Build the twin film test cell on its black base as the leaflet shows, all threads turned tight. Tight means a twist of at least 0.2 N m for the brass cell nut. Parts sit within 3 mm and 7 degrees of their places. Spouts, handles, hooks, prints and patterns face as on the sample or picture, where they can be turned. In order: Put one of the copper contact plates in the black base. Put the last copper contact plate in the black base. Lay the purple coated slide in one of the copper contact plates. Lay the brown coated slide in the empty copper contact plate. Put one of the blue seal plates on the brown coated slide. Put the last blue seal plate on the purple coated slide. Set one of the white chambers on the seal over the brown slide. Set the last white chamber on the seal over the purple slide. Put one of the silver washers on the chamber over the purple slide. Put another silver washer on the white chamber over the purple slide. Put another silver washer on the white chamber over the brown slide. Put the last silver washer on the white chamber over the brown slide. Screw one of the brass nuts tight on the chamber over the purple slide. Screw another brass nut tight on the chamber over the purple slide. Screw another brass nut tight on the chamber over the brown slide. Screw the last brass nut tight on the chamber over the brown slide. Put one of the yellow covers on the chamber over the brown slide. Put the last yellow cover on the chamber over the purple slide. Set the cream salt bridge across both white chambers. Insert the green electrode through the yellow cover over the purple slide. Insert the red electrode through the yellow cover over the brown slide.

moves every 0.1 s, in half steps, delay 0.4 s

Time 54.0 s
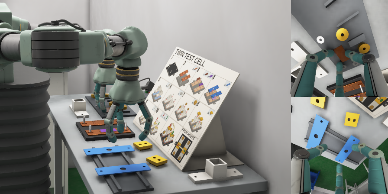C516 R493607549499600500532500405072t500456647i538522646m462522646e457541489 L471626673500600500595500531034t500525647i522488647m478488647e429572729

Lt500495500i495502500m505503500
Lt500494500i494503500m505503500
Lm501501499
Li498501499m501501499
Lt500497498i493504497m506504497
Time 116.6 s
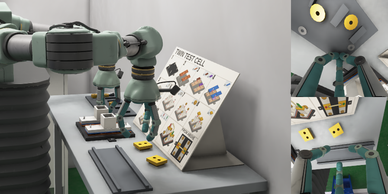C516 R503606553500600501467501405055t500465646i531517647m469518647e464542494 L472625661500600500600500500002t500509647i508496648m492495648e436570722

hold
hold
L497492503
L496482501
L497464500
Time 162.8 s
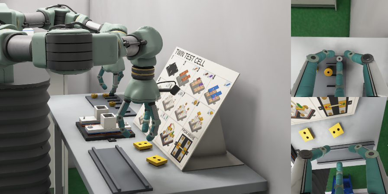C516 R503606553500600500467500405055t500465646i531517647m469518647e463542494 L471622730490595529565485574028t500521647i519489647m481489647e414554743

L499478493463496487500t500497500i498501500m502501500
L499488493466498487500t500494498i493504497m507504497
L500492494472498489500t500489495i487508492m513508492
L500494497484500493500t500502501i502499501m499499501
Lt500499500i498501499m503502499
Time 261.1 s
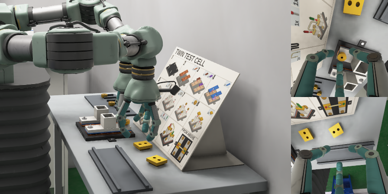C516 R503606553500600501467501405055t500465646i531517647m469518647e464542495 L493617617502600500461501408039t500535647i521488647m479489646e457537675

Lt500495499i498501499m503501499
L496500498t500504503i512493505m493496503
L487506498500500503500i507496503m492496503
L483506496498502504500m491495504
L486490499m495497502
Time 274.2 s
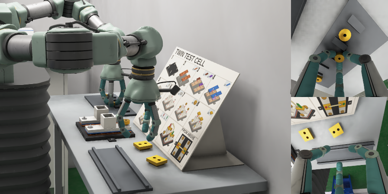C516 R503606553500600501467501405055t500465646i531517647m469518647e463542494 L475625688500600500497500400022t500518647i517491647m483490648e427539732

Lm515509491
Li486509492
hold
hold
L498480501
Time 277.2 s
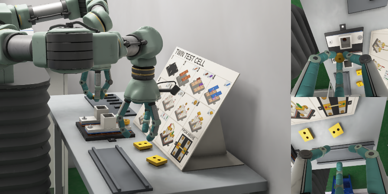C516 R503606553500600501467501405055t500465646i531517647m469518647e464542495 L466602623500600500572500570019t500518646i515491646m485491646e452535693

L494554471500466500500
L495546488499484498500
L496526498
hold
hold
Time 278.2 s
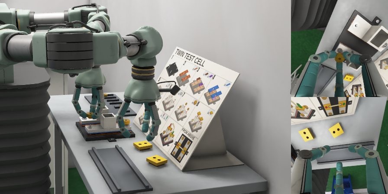C516 R503606553500600500467500405055t500465646i531517647m469518647e464542495 L464612607500600499519501598019t500518646i516492646m485491646e458546677

L497508503
L498508501
L498510501501500502500t500487494i486510492m513511492
L497510500
L497510500503500500500
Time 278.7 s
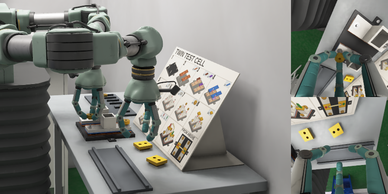C516 R503606553500600501467501405055t500465646i531517647m469518647e464542495 L464613607499600500519500598019t500518646i516492646m485491646e458547676

L497510500
L498510501
L498510501
L498508501
L497508503
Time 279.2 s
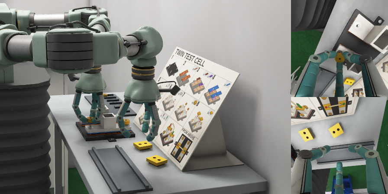C516 R503606553500600501467501405055t500465646i531517647m469518647e464542495 L464616607499600502519498598019t500518646i516492646m485492646e458548675

hold
hold
L498500501
hold
hold
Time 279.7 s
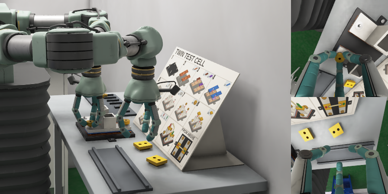C516 R503606553500600501467501405055t500465646i531517647m469518647e464542495 L464618607499600502519498598019t500518646i516492646m485492646e458550675

L498498501
hold
hold
hold
Lt500492496i491506495m508506496
Lt500499499i498501499m501501499
Lt500501500i501499500m499499500
Lt500502500i502499500m498499500
Lt500503500i503499500m497499500
Li502499500
Lm498499500
Lt500501500
Lt500501500i501499500m499499500
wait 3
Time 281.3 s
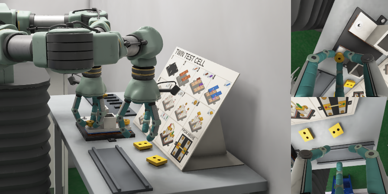C516 R503606553500600501467501405055t500465646i531517647m469518647e464542495 L464619607499600502519498598028t500522646i519490646m481489646e458550675

L496484501499500498500
L496472501496500498500t500496500i496501500m503501500
L497468503t500489500i490505500m509505500
L498478501497496500500t500489500i490506500
L498488501500482500500t500498499i496502498m503502499
L497494500500464500500t500489495i486508492m514508493
L497496500500454500500t500499499i498501499m501501499
L496498501500450500500t500490496i488507494m511507494
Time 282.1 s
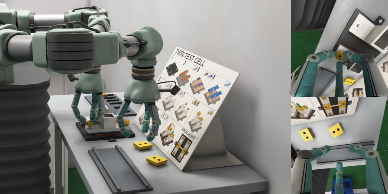C516 R503606553500600501467501405055t500465646i531517647m469518647e464542495 L464615607500600501519499598023t500519646i517490647m483490646e458548676

L497498503500448500500t500486492i482510488m518510488
L497498503500448500500t500480488i476514481m524513481
L498498501499448498500t500503503i504497504m497497504
Re503498503 L498498501500452500500t500504502i503498502m497498502e500532500
L498498501500468500500t500504503i505497504m496497504
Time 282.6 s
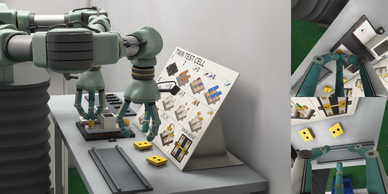C516 R503607553500600501467501405055t500465646i531517647m469518647e464542495 L464614606499600500493500600001t500509644i507496644m492496643e458549676

Li503499502
hold
hold
L496498501m501500500
hold
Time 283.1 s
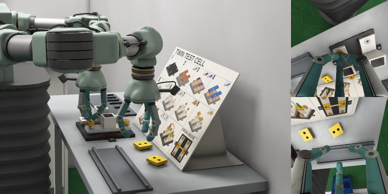C516 R503607553500600500467500405055t500465646i531517647m469518647e464541495 L464614607499600500456500590003t500510646i508495645m492496645e458555677

L496506501
L496514501502508499500e500516497
L498514501502548499500
L497510503500594500500
L498510501500626500500
L498510501500636500500i501499500m499499500
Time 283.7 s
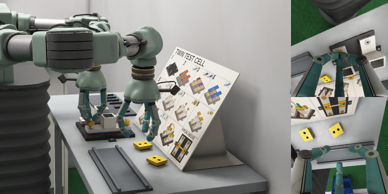C516 R503606553500600501467501405055t500465646i531517647m469518647e464542495 L464615607499600500455500589006t500511647i510495647m491494647e458556676

L498510501500638500500
L498510501500638500500i501499501
L498510501500638500500
L498508501500638500500m498499501
L498508501500638500500t500503502m498498502
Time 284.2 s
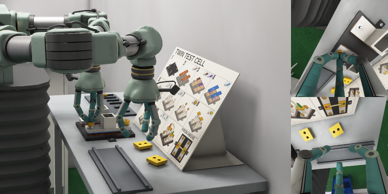C516 R503606553500600501467501405055t500465646i531517647m469518647e464542495 L463615607500600500523500597004t500510646i509495646m491496646e458550676

L498508501500638500500i502500502
L498508501500638500500
L498510501500638500500t500504502i503500502
L498510501500638500500
L498510501500638500500t500505502i504500502
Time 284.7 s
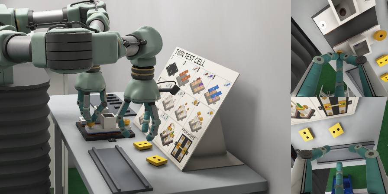C516 R503606553500600501467501405055t500465646i531517647m469518647e464542495 L464615607500600500597500525004t500509646i508494646m491495646e457542675

L498510501500638500500m497498502
L498510501500638500500
L498510501500638500500t500505502i505500502
L498510501500636500500t500506502
L498510501500636500500t500506503m497497503
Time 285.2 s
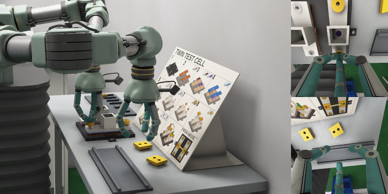C516 R503606553500600501467501405055t500465646i531517647m469518647e464542495 L464615607500600500566500425003t500509646i508494646m491495646e456535673

L498510501500638500500i506500503
L497510500500638500500m497496503
L497510500500638500500i506500503
L497510500500638500500
L497512500500638500500i507500502m497495502
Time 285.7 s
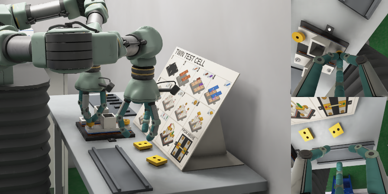C516 R503606553500600501467501405055t500465646i531517647m469518647e464542495 L464615607500600500455500411004t500511646i508494646m491496646e455530672

L497512500500638500500
L497512500500630500500m497494502
L497512500500590500500t500506502i506499502
L497512500500544500500
Li505498502
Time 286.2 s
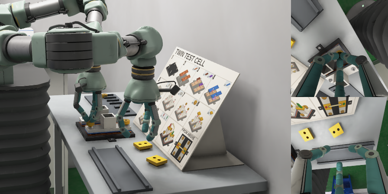C516 R503606553500600501467501405055t500465646i531517647m469518647e464542495 L464615607500600500400500500005t500511647i509495647m490496647e454527670

Li505497502
Lt500504502
L496510501
L496502501i504496502
L496492501500492500500
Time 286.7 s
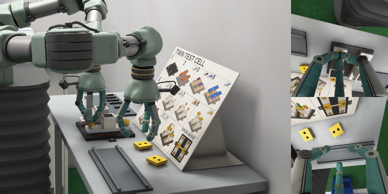C516 R503606553500600501467501405055t500465646i531517647m469518647e464542495 L464615607500600500412500548007t500512646i510496646m490495646e454526669

L497492503500452500500i502497502
L497492503500404500500t500500501i497501499
L497496503500374500500t500497499i496502499m501502499
L496496501500364500500t500496498i496502498m502504498
L497498503500362500500
L498498501499362498500
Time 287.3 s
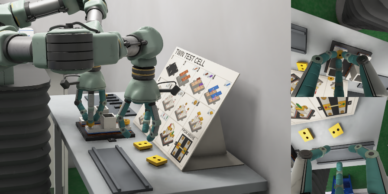C516 R503607553500600501467501405055t500465646i531517647m469518647e464542495 L464614607500600500405500532015t500515648i514492648m488491648e454525670

L498498501499362498500
L496498501500362500500
L496498501500360500500
L496498501500360500500
L498498501500362500500
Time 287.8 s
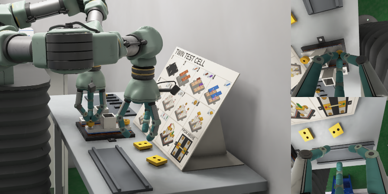C516 R503606553500600501467501405055t500465646i531517647m469518647e464542495 L464614607500600500428500431007t500511647i510494647m490494647e454527671

L497498503500362500500
L497498503500362500500
L496498501500362500500
L497496500500362500500
L497496500502362499500
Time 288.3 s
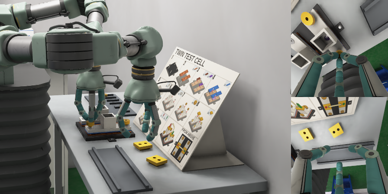C516 R503606553500600501467501405055t500465646i531517647m469518647e464542495 L464614607500600500530500405007t500511646i510494646m490494647e455530672

L498498501502362499500
L497498500500362500500
L497498503500360500500
L496498501500360500500
L496498501500362500500e505536506
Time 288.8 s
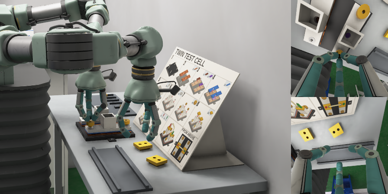C516 R503606553500600501467501405055t500465646i531517647m469518647e464542495 L464614607500600500599500485007t500511646i510494646m490494647e456534673

L497498500500362500500
L498498501500362500500
L498498501500370500500
L497506503500412500500
L496514501500466500500
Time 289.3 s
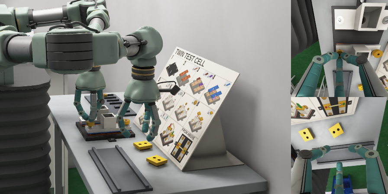C516 R503607553500600501467501405055t500465646i531517647m469518647e464542495 L464614607500600500557500582007t500511646i510494646m490494647e457540675

L496512501502538499500
L496508501502594499500
L498508501500628500500
L498508501500640500500m501500500
L498508501500642500500
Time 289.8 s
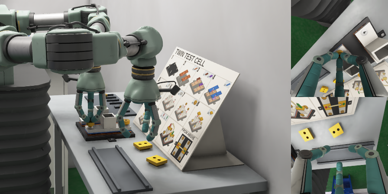C516 R503606553500600501467501405055t500465646i531517647m469518647e464542495 L464615607500600500497500600006t500511646i509494646m490495646e458546676

L498508501500642500500
L498508501500642500500
L498508501500642500500
L498508501500642500500
L498508501500642500500
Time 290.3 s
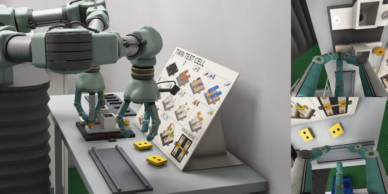C516 R503606553500600501467501405055t500465646i531517647m469518647e464542495 L464615607500600500579499561005t500510646i509495646m491495646e457540675

L497508500500640500500
L497508500500640500500
L497508500500642500500
L497508500500642500500
L496508501500642500500
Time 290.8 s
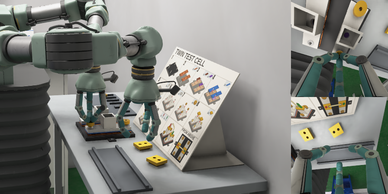C516 R503606553500600501467501405055t500465646i531517647m469518647e464542495 L464615607501600500590500456004t500510645i508494646m492495645e456534673

L497508503500642500500
L497508503500642500500
L497508503500642500500
L497508503500640500500
L498508501500640500500
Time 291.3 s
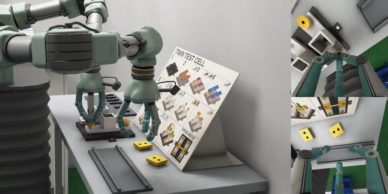C516 R503606553500600501467501405055t500465646i531517647m469518647e464542495 L464615607501600500500500400003t500509645i508494645m492495645e455530672

L498508501502642499500
L498508501502642499500
L498508501502642499500
L498508501500632500500
L498508501500592500500
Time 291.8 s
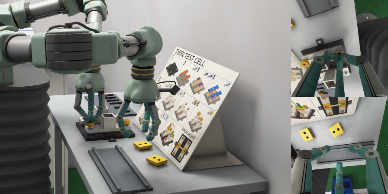C516 R503606553500600501467501405055t500465646i531517647m469518647e464542495 L464615607500600499411499455003t500510645i508495645m492496645e454527671

L498508501500546500500
hold
hold
hold
L498498501
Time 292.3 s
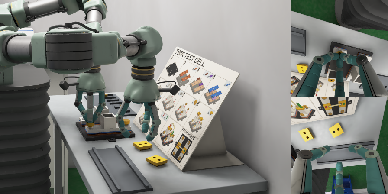C516 R503606553500600501467501405055t500465646i531517647m469518647e464542495 L463615607499600500411499545003t500510645i508495645m491496645e454525669

L498490501500494500500
L498490501500452500500i501500501
L498490501499404498500m499499501
L497494503499374498500
L497496503500386500500
L497498503500432500500
hold
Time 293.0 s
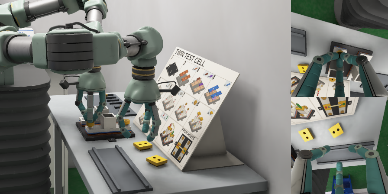C516 R503607553500600501467500405055t500465646i531517647m469518647e464542495 L464615607499600500408499539005t500511646i509495646m491495646e454525669

hold
hold
Lt500504500i504497500m496497500
L497496503502492499500
L498496501502454499500i504498500
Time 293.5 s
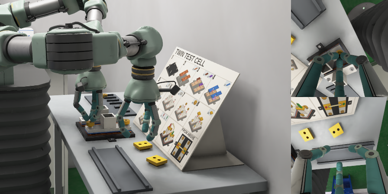C516 R503606553500600501467501405055t500465646i531517647m469518647e464542495 L464614607500600500404499471006t500511646i509495646m491495647e454525670

L497498500500412500500m498499500
L497498500500382500500
L497498503500374500500t500496500i497502500m503502500
L497498503500372500500t500497499i496502498m504503498
L497498503500372500500t500489495i486508492m514509492
L496498501500372500500t500498500i497502499m503502499
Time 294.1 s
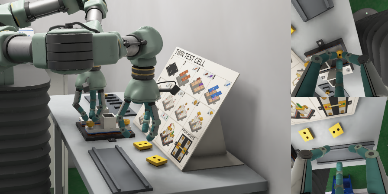C516 R503606553500600501467501405055t500465646i531517647m469518647e464542495 L464614607500600500415500448014t500515646i513492646m487492646e454525670

L497498500502372499500t500492496i490506494m510506494
L497498500502372499500t500502502i503498503m497498503
L497498500500372500500t500499500i499500500m501500500
L496498501499370498500t500503502i503498503m497498503
L497498503500370500500t500498499i498501499m502501499
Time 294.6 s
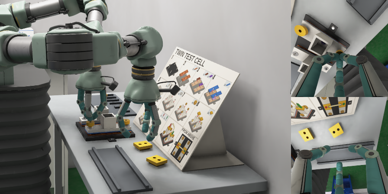C516 R503606553500600501467501405055t500465646i531517647m469518647e464542495 L464614607500600500511500401001t500509645i507496644m493496644e455528671

L497496503500372500500t500502501i502499502m498499502
L498496501500372500500t500501501m499499501
L496498501500372500500
L497498500500372500500
L496498501500372500500
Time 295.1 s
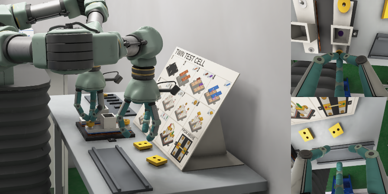C516 R503606553500600501467501405055t500465646i531517647m469518647e464542495 L464614607500600500591500459002t500509646i508496645m492496645e455531672

L498498501500372500500
L497498503500372500500
L498498501500372500500
L497498500500372500500
L497498500500378500500
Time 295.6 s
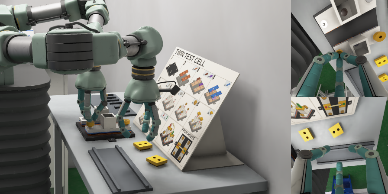C516 R503606553500600501467501405055t500465646i531517647m469518647e464542495 L464614607500600500588500548005t500511647i509495647m491495647e456534674

L496498501500416500500
hold
hold
hold
L498498501500500500500
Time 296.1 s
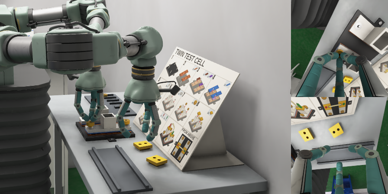C516 R503606553500600501467501405055t500465646i531517647m469518647e463542495 L464614607500600500505500600005t500511647i509495647m491495647e457539675

hold
L498506501
L498514501500508500500
L498514501500550500500
L498510501500596500500
L498510501500628500500
